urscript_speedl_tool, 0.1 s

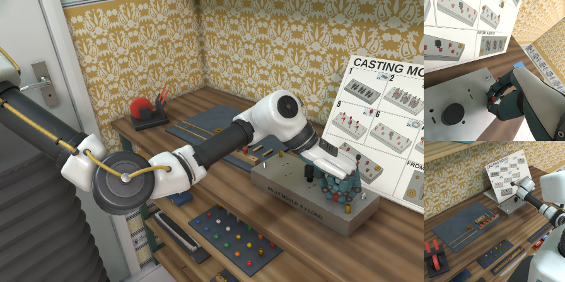R 211 461 558, 6 100 -2, 93 -7 -36, 7, tips 14 35 124, 24 57 125, 6 58 125, -10 41 60, -22 40 54. Base. Camera 522, -5 48 87, 99 10 0

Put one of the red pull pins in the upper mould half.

speedl(in_tool([0.000, 0.000, 0.000, 0.00, 0.00, 0.00]), a=5)
rq_move(255)
set_thumb([0.002, -0.008, 0.010])
set_index([0.000, 0.000, 0.000])
set_middle([0.000, 0.000, 0.000])
set_ring([0.000, 0.000, 0.000])
set_little([0.000, 0.000, 0.000])
set_base([0.000, 0.000, 0.00])
